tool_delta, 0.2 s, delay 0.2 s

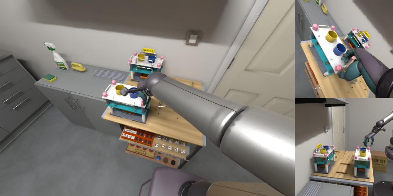R -23 444 389, -3 100 5, -27 -6 96, 40, tips 15 19 124, 24 74 125, 6 74 125, -10 40 65, -21 39 59. Base. Camera 1517, 0 75 66, 100 0 0

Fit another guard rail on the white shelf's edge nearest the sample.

R491504496500500500492t500505500i500496500m501495500r500500501l500500500
